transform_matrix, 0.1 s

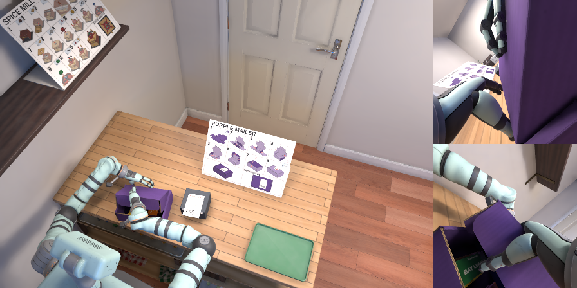R 451 188 1012, 32 32 -89, 64 62 45, 73, tips 25 2 106, 18 88 105, 4 88 105. L 550 230 952, 8 -25 -97, -32 91 -26, 81, tips 12 11 103, 18 -90 104, 4 -90 105. Base. Camera -77 -545 2446, 54 30 -79, 46 -89 -3
right matrix: -0.696 0.640 0.324 0.451 0.718 0.620 0.317 0.188 0.002 0.453 -0.891 1.012; gripper: 0.073; thumb: 0.025 0.002 0.106; index: 0.018 0.088 0.105; middle: 0.004 0.088 0.105
left matrix: -0.944 -0.321 0.082 0.550 -0.331 0.910 -0.248 0.230 0.004 -0.261 -0.965 0.952; gripper: 0.081; thumb: 0.012 0.011 0.103; index: 0.018 -0.090 0.104; middle: 0.004 -0.090 0.105
base: 0.000 0.000 0.000

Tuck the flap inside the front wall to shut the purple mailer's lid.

right matrix: -0.697 0.640 0.323 0.451 0.717 0.621 0.316 0.188 0.002 0.452 -0.892 1.012; gripper: 0.057; thumb: 0.024 0.008 0.107; index: 0.018 0.079 0.107; middle: 0.003 0.088 0.105
left matrix: -0.944 -0.319 0.083 0.550 -0.330 0.911 -0.247 0.229 0.003 -0.261 -0.965 0.952; gripper: 0.080; thumb: 0.013 0.010 0.103; index: 0.019 -0.089 0.104
